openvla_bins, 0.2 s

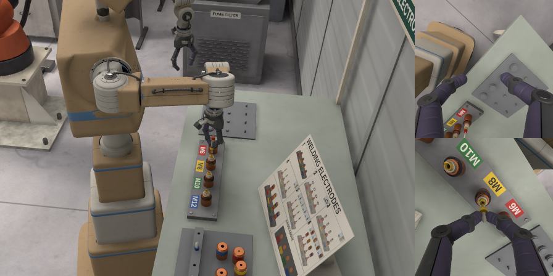R 18 20 1653, -3 75 66, -65 -52 56, 2, tips 0 -10 146, 0 9 147. L -97 -308 1893, -3 75 66, 79 -38 48, 49, tips 0 33 146, 0 -33 147. Base. Camera 1245, 4 -75 -66

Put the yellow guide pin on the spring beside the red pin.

128 129 127 128 128 128 0 128 128 128 128 128 128 128 128 128 128 128 128 100 128 128 128 128 128 128 128 128 128
